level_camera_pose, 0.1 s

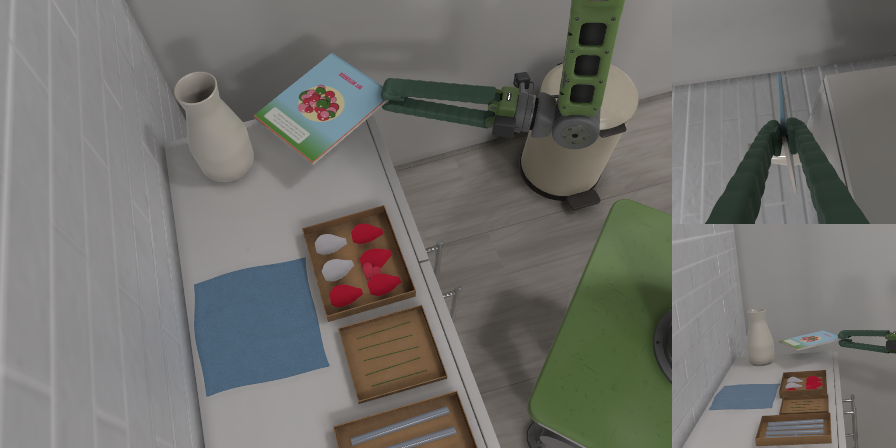R 23 827 731, -96 1 27, 1 100 0, 5. Camera 907, -9 87 49, 99 10 0
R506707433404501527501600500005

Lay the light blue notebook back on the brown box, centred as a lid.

R506706433404500526500600500000
